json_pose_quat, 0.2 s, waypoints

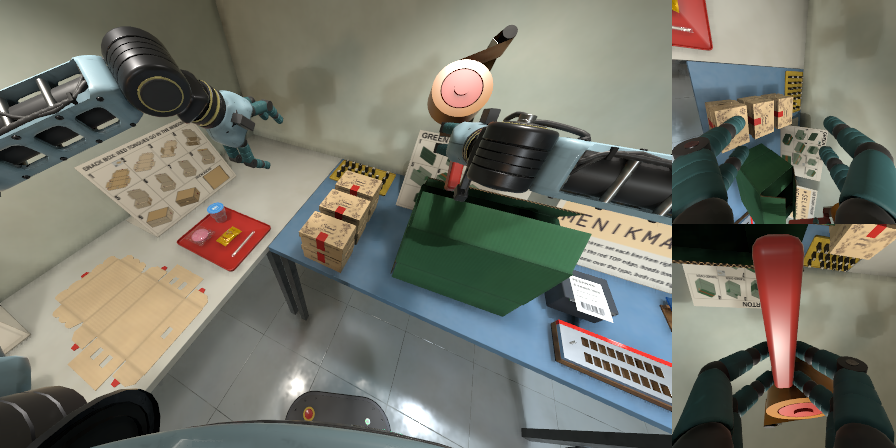R 579 -204 440, 91 -16 -38, 18 98 0, 16, tips 18 -17 128, 19 15 128, -19 15 129, -19 -17 129. L 559 202 430, 66 -24 -71, 67 -24 71, 81, tips 19 49 131, 19 -48 131, -19 -48 131, -19 48 131. Base. Head 6 49. Camera 132 8 669, 65 6 -75, 10 -100 0
{"right": {"position": [0.579, -0.204, 0.440], "rotation": [0.553, 0.075, 0.828, -0.049], "gripper": 0.016, "thumb": [0.018, -0.017, 0.128], "index": [0.019, 0.015, 0.128], "middle": [-0.019, 0.015, 0.129], "ring": [-0.019, -0.017, 0.129]}, "left": {"position": [0.559, 0.202, 0.430], "rotation": [0.312, 0.756, 0.532, 0.220], "gripper": 0.081, "thumb": [0.019, 0.049, 0.131], "index": [0.019, -0.048, 0.131], "middle": [-0.019, -0.048, 0.131], "ring": [-0.019, 0.048, 0.131]}, "base": [0.000, 0.000, 0.000], "head": [0.098, 0.851]}

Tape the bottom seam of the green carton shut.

{"right": {"position": [0.569, -0.235, 0.448], "rotation": [0.563, 0.172, 0.807, 0.030], "gripper": 0.001, "thumb": [0.018, -0.005, 0.124], "index": [0.019, -0.007, 0.118], "middle": [-0.019, -0.009, 0.115], "ring": [-0.019, 0.008, 0.117]}, "left": {"position": [0.559, 0.173, 0.425], "rotation": [0.316, 0.748, 0.552, 0.190], "gripper": 0.084, "index": [0.019, -0.050, 0.131], "middle": [-0.019, -0.050, 0.131], "ring": [-0.019, 0.050, 0.131]}, "head": [0.101, 0.851]}
